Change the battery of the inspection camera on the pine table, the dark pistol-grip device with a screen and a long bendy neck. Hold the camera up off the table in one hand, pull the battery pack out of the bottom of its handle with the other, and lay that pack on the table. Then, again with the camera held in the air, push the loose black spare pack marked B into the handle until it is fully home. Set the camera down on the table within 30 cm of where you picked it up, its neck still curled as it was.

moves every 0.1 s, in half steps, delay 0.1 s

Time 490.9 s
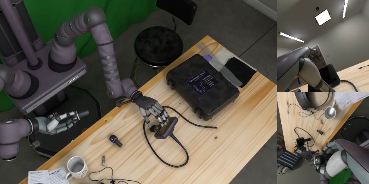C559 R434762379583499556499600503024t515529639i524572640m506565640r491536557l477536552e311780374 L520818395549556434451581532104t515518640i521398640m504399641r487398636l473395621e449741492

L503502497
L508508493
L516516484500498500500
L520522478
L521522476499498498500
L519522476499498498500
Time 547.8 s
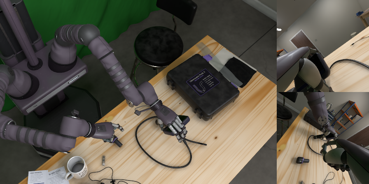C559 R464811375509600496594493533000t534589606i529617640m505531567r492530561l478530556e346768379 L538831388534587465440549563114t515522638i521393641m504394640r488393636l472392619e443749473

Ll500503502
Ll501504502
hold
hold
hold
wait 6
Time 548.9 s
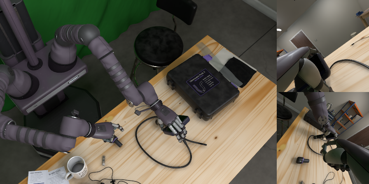C559 R464811375509600496594493533000t534589606i529617640m505531567r492530561l478530556e346768379 L539830388534587465440549563114t515522638i521393641m504394640r488393636l473394621e443749473

hold
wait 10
L499496503
L497490503l500502501
L496478506
L493466509
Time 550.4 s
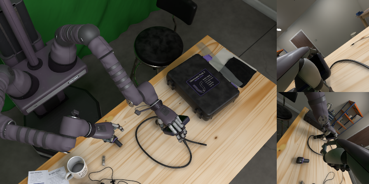C559 R464811375509600496594493533000t534589606i529617640m505531567r492530561l478530556e346768379 L538829388533588465440548563114t515522638i521393641m504394640r488393636l473396621e442748474

R499498503 L486452515l500497498
L482442521l500495498
L478432529l500496499
L476428536
L478424546l500499500
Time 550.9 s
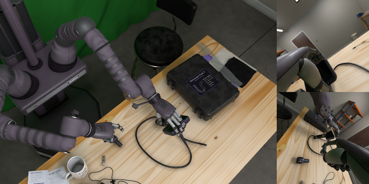C559 R464811375509600496594493533000t534589606i529617640m505531567r492530561l478530556e346768379 L535819392534587465440549563114t515522638i521393641m504394640r488393636l472391619e438742478

L479422556l500499499
L482418565
L484418571
L488430563l500501501
L491448548l500502501
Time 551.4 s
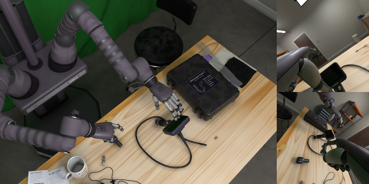C559 R464811375509600496594493533000t534589606i529617640m505531567r492530561l478530556e346768379 L531801405534587465440549563114t515522638i521393641m504394640r488393636l472391619e432731491

L495470527l500500501
hold
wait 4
Ll500498499
L498496501
hold
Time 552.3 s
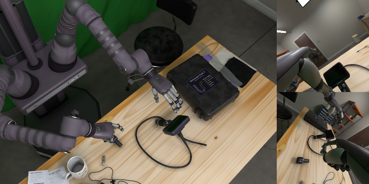C559 R464811375509600496594493533000t534589606i529617640m505531567r492530561l478530556e346768379 L531796410534587465439549563114t515522638i521393641m504394640r488393636l472392620e429728498

hold
hold
hold
hold
hold
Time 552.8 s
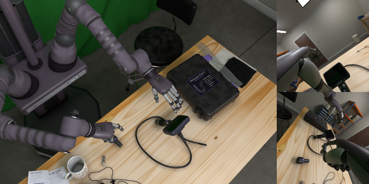C559 R464811375509600496594493533000t534589606i529617640m505531567r492530561l478530556e346768379 L531796409534587465439549563114t515522638i521393641m504394640r488393636l472391619e429728498

hold
hold
hold
hold
hold
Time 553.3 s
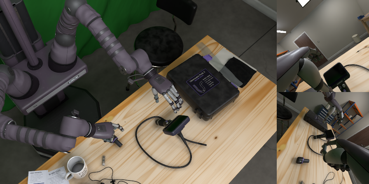C559 R464811375509600496594493533000t534589606i529617640m505531567r492530561l478530556e346768379 L531796409534587465439549563114t515522638i521393641m504394640r488393636l472391619e429728498

done
